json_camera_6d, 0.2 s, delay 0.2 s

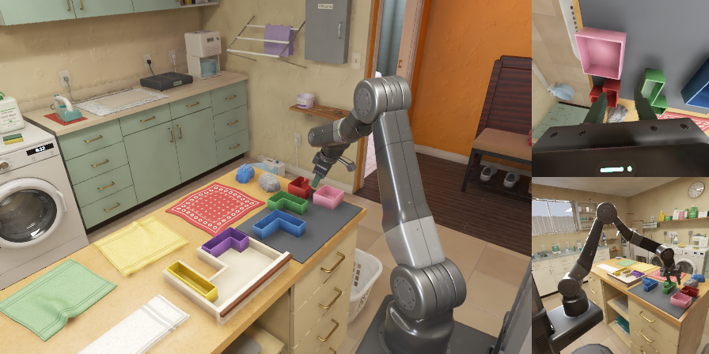R 194 11 1394, -20 64 75, -50 59 -63, 45. Camera 807, -3 -88 -48
{"arm": {"position": [0.194, 0.011, 1.394], "rotation": [0.846, 0.495, -0.199, -0.496, 0.592, -0.635], "gripper": 0.045}}

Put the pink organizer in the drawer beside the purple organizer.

{"arm": {"position": [0.244, 0.024, 1.437], "rotation": [0.715, 0.604, -0.352, -0.648, 0.383, -0.658], "gripper": 0.045}}
